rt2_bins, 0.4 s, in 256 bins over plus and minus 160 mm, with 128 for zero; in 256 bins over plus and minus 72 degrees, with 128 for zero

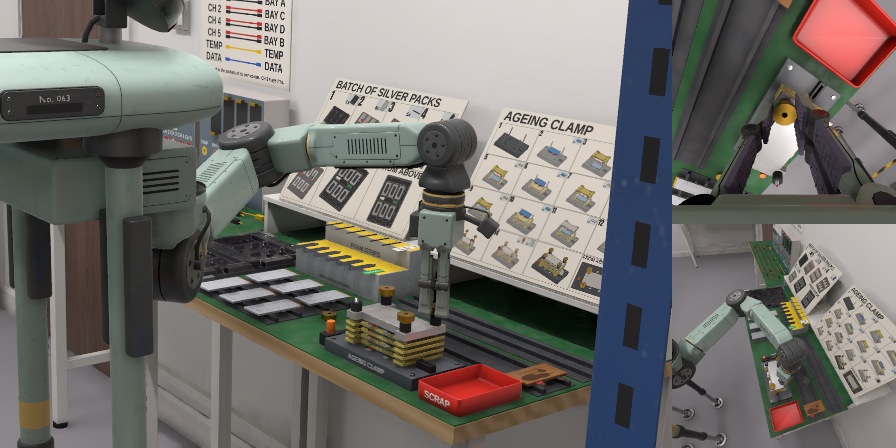R 631 -146 913, 0 0 -100, -86 -51 0, 24. Base. Camera -547 -1298 1424, 63 74 -23, 77 -64 4

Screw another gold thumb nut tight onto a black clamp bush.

0 128 127 128 128 127 37 219 128 128 128
